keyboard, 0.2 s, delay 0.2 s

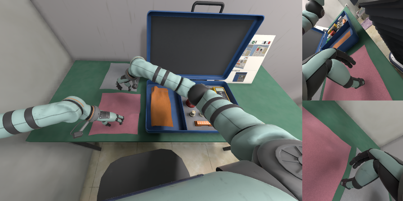R -141 481 381, 0 100 0, -98 0 22, 41, tips 13 13 105, 18 66 105, 4 66 105. L -164 493 170, 1 100 0, -97 1 -24, 41, tips 13 -13 105, 18 -66 105, 4 -66 105. Base. Head -12 49. Camera 1324, 3 85 53, 100 -3 0

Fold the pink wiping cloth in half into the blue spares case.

R> a12 f10 s1 q4 x1 L> a5 f6 s6 e4 x1
